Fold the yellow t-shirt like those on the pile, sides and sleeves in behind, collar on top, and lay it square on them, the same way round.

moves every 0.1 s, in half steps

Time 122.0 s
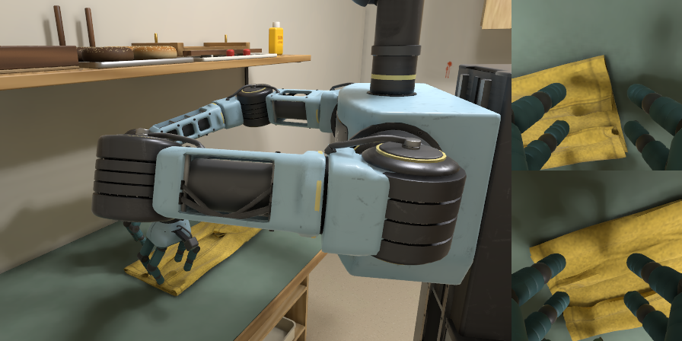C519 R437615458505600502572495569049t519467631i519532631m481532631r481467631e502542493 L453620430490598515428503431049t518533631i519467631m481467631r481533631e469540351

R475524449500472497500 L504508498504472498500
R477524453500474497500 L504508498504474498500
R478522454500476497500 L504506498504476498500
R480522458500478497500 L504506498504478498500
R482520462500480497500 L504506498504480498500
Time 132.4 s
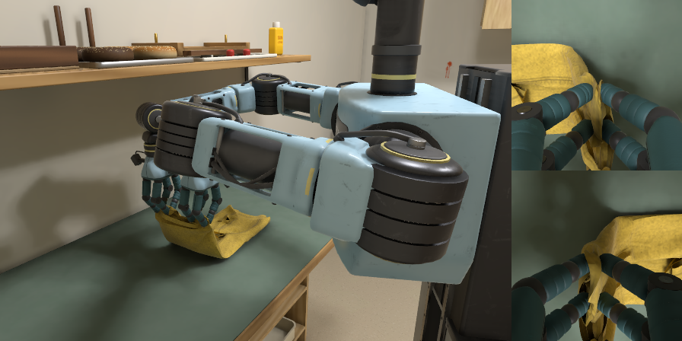C519 R444601467504600497553500585001t519491632i519508631m481506629r481489629e510537502 L467601453493600504447500415001t518507632i519490631m481491633r481508633e481535374

hold
hold
B499497500
B494487500
B488473500
B483460500
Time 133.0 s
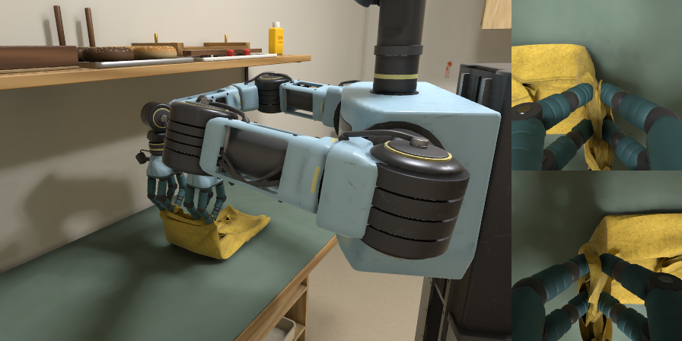C519 R447600473505600498552499585001t519491632i519508631m481506629r481489629e513537507 L471601458493600505447501415001t518507632i519490631m481491633r481508633e484535379

B480452500
B479450500
B481455500
R498498493 B485464500
R497498487500500500500 B490476500
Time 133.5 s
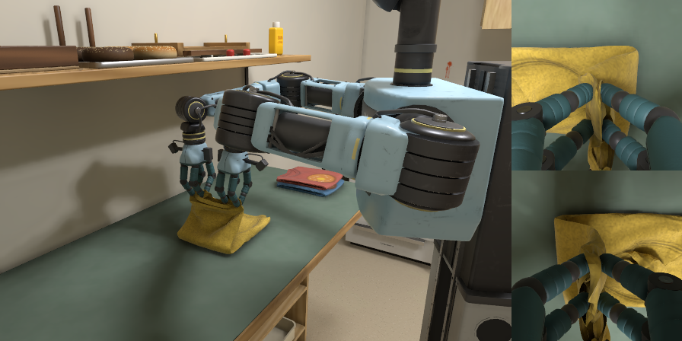C519 R462601496504600497552500585001t519491632i519508631m481506629r481489629e526537528 L485601481492600504447499415001t518507632i519490631m481491633r481508633e497535401

hold
hold
R499498494
hold
hold
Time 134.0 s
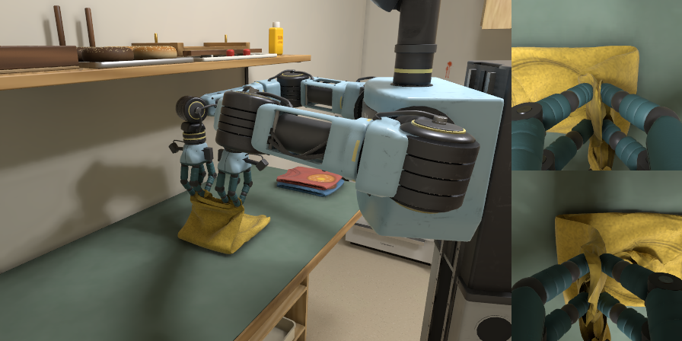C519 R461601495504600497552500585001t519491632i519508631m481506629r481489629e528537530 L485601480493600505447500415001t518507632i519490631m481491633r481508633e499535403

hold
hold
hold
hold
hold
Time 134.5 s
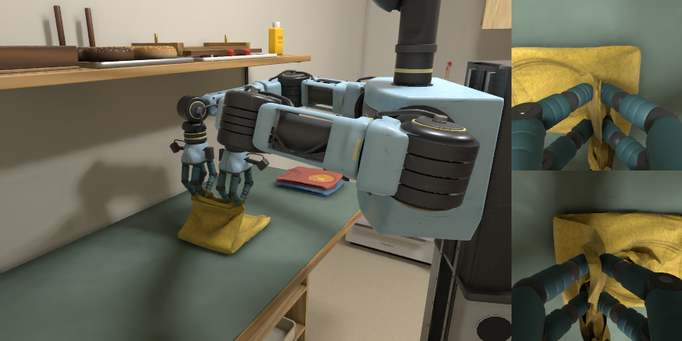C519 R462600496504600497553500585001t519491632i519508631m481506629r481489629e528537531 L485601481493600505447500415001t518507632i519490631m481491633r481508633e499535403

R501498496 L501498496 B499498500
R498498493 L499498492 B499497500
R496498489 L497498487 B498495500
R493498484 L494500482 B497493500
R489498478 L489500478 B496491500
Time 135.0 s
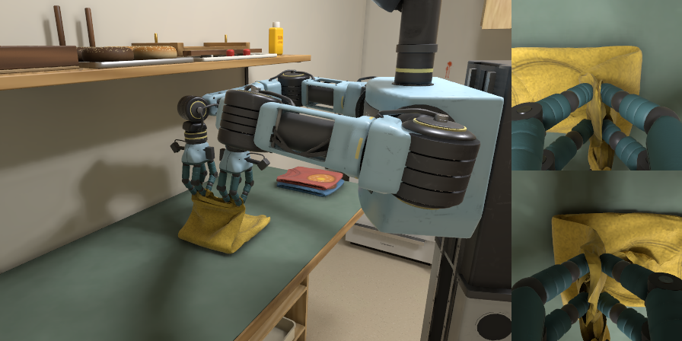C519 R462600496504600497552500585001t519491632i519508631m481506629r481489629e528537532 L486601482493600505447500415001t518507632i519490631m481491633r481508633e499535404

R489498476 L489498476 B496491500
R487498471 L486498473 B496490500
R484498469 L485498467 B496488500
R482498465 L482498465 B495486500
R481498466 L482500465 B494486500
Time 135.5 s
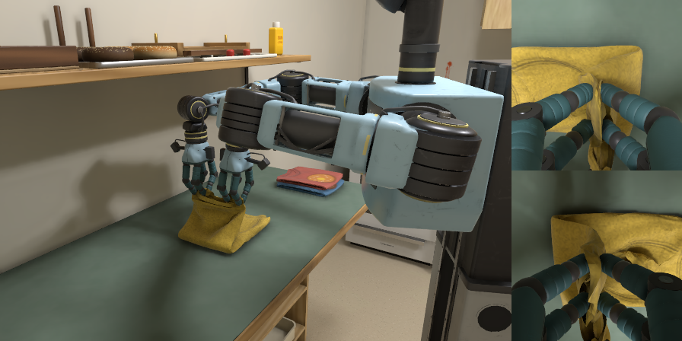C519 R462601497505600497552500585001t519491632i519508631m481506629r481489629e528537533 L486601482492600505447500415001t518507632i519490631m481491633r481508633e499534404

R481498464 L481500464 B494485500
R480498461 L480498458 B494485499
R479498457 L479498457 B494484500
R477500458 L477498458 B494485500
R479498460 L477498458 B494484500
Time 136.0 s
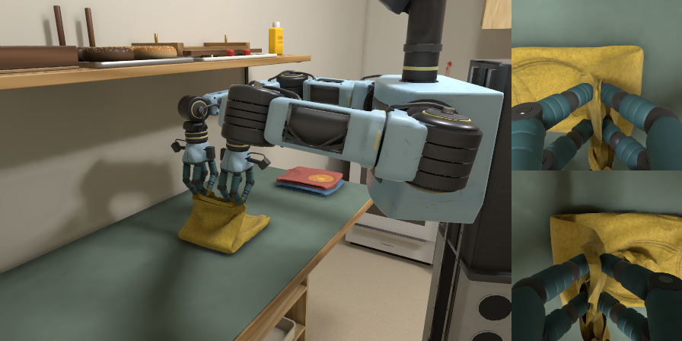C519 R462601497505600497553500585001t519491632i519508631m481506629r481489629e527537535 L486601482492600505447500415001t518507632i519490631m481491633r481508633e500533405

R479498460 L479500460 B494485500
R480498461 L480500461 B494485500
R480498461 L480498461 B494486500
R480498461 L480498461 B494486500
R482498465 L482498465 B495487500
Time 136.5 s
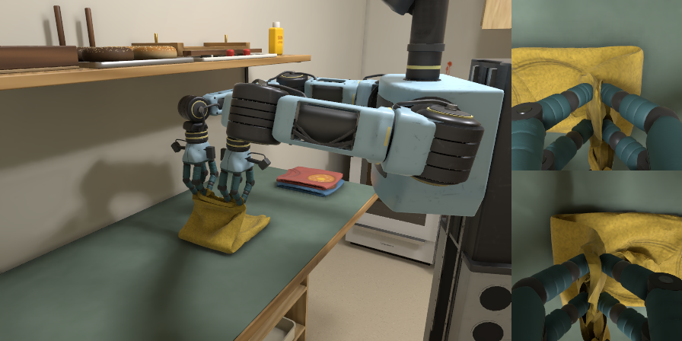C519 R462600497505600497553500585001t519491632i519508631m481506629r481489629e527538535 L486601482492600505447500415001t518507632i519490631m481491633r481508633e502533405

R482498468 L482498468 B495488500
R486500470 L484500472 B496489500
R487498474 L486500473 B496491500
R491498477 L489498476 B497492500
R492498481 L491498480 B498494500
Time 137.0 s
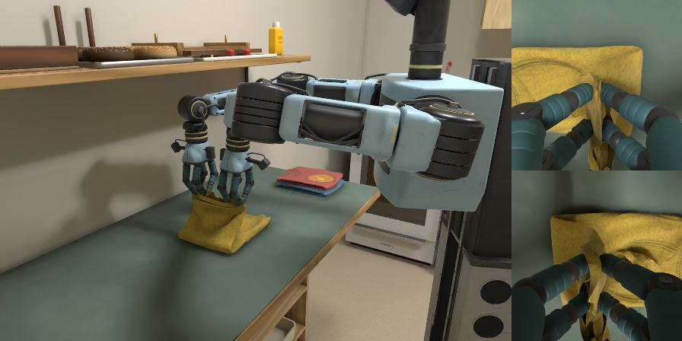C519 R462600497504600497553500585001t519491632i519508631m481506629r481489629e527538534 L486601482493600505447500415001t518507632i519490631m481491633r481508633e504532405

R495498483 L494498485 B499496500
R496498489 L496500489 B499498500
hold
hold
L503498497
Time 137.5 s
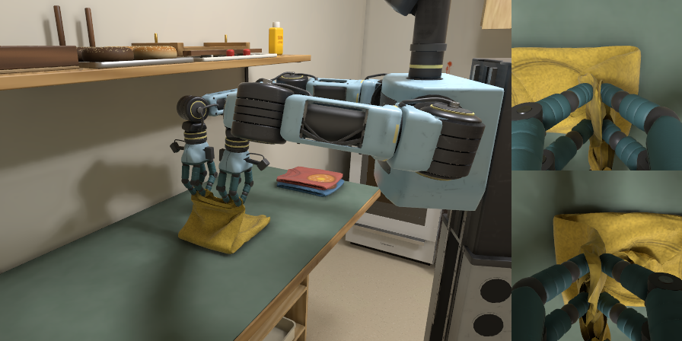C519 R462600496504600497553500585001t519491632i519508631m481506629r481489629e527539534 L485601481493600505447500415001t518507632i519490631m481491633r481508633e504532405

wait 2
R506502505 L506502505
R511506512 L510506510
R516510518 L516512518
R519514524 L519516524
R522518530 L523520529
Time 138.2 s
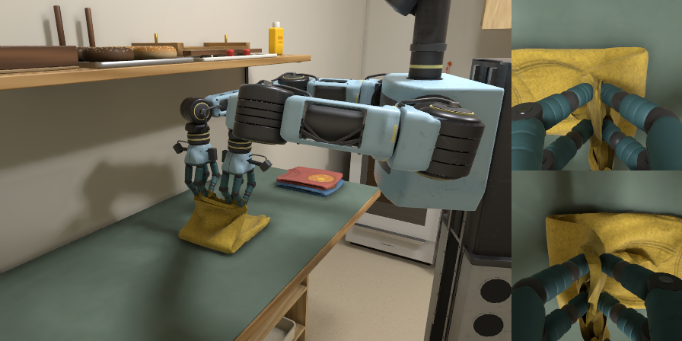C519 R464602499504600497553501585001t519491632i519508631m481506629r481489629e528539536 L487603484493600504447500415001t518507632i519490631m481491633r481508633e505533407

R525522533 L525522533
R527526537 L526526534
R528530538 L528528538
R530534540 L530532540
R530536540501500498500 L530534540
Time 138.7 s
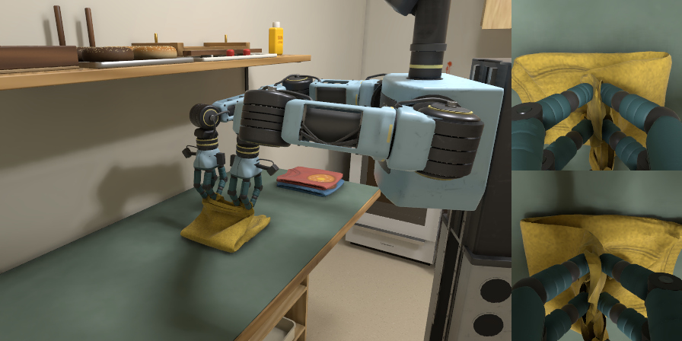C519 R468608506504600497553501585001t519491632i519508631m481506629r481489629e532541544 L492608491493600504447500415001t518507632i519490631m481491633r481508633e507536414

R530538540 L528538538
R529538537 L528540536
R528540536 L528540536
R526540534 L528540536
R525538533 L526538531
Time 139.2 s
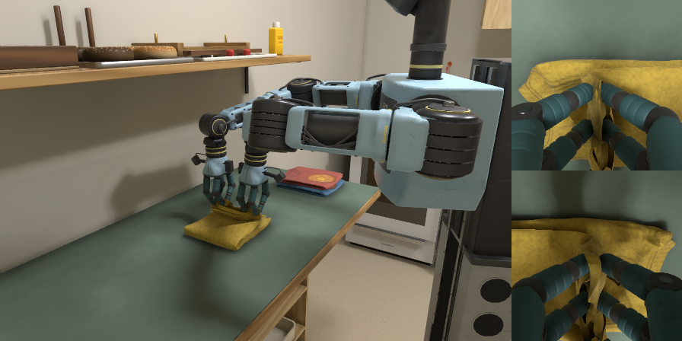C519 R473615513505600497553500585001t519491632i519508631m481506629r481489629e537544550 L497615498493600504447500415001t518507632i519490631m481491633r481508633e510541422

R524536530 L524536530
R523534526 L521534525
R519530524 L519530524
R516526521 L518526520
R515520517 L514522514
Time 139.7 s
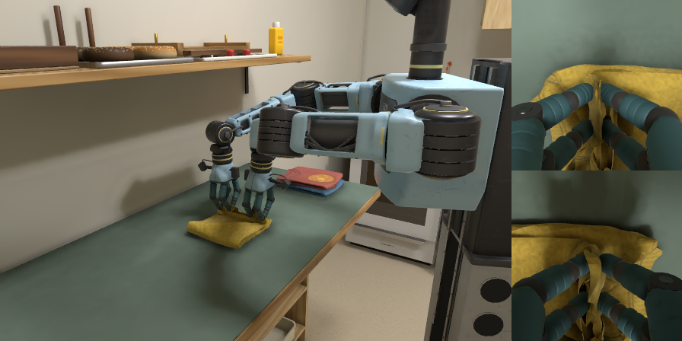C519 R477622519505600497553500585001t519491632i519508631m481506629r481489629e540546554 L500622504493600504447500415001t518507632i519490631m481491633r481508633e514546428

R511514509 L511514509
hold
hold
hold
L501498498
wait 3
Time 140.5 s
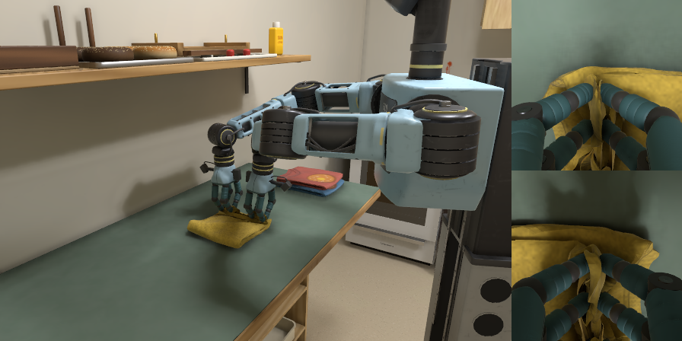C519 R478624520505600497553500585001t519491632i519508631m481506629r481489629e541547554 L501624505493600504447500415001t518507632i519490631m481491633r481508633e515547430

R501498498
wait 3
R502500501t500529481i500462470m500468476 L503500500503500500500t500471481i500537472m500540468r500459467
R500500503504500498500t500519488i500472481m500478485r500523486 L503502503504500498500t500481488i500527482m500530479r500470479
R501500506505500497500t500499497i500497495m500501498r500502498 L505502504505500497500t500502497i500504496m500504494r500496494
R503500505508500496500t500485500i500516500m500519502r500486502 L505502504507500495500t500517499i500485500m500485498r500516498
R505500507508500496500t500483500i500520500m500522502r500483502 L505500504508500496500t501520500i500482501m500481499r500520499
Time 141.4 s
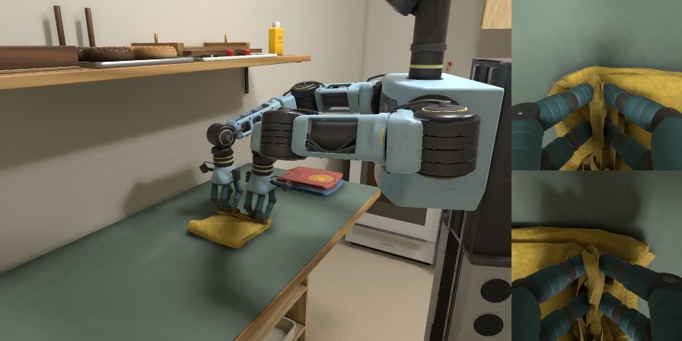C519 R478624521506600499553497585007t519487630i519510629m481509629r481488629e540547554 L502624506494600507447502415006t518512630i519489629m481489630r481509630e515547429

R506500505508500496500t500482500i500521501m500521502r500482502 L506500505509500495500t501519501i500480502m500479500r500522500
R508500506509500495500t500493500i500510501m500510501r500491501 L506498505509500495500t500508501i500490501m500490501r500511501
R506498508509500495500t500499500i500503500r500497500 L508500506509500495500t500501500i500497500m500497500r500503500
R508498509509500495500t500501500i500498500m500499500r500502500 L508498509509500495500t500499500i500502500m500501500
R510498510509500495500t500505499i500490498m500491498r500510498 L510500510509500495500t500495499i500509499m500508499r500492499
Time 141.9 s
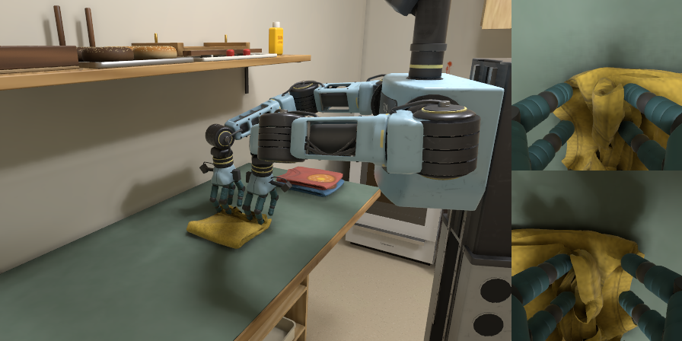C519 R479624523509600504552492585039t519472631i519528631m481528631r481473631e539546553 L503624508497599512447509415039t519528631i519473631m481472631r481527631e514548428

R511500512508500494500t500510498i500484496m500483496r500517496 L511498512508500494500t500491498i500515497m500514497r500487497
R513500513508500494500t500510498i500485496m500484496r500516496 L513498513508500494500t500491498i500514496m500514497r500486497
R513498516507500495500t500506499i500492498m500491498r500508498 L513498516508500496500i500508498m500508498r500492498
R515498517508500496500i500498500m500498500r500502500 L515498517508500496500t500497500i500502500m500502500r500497500
R515496520508500496500t500500501i500501502m500502502r500498502 L513498519508500496500t500499501i500499501m500499501r500501501
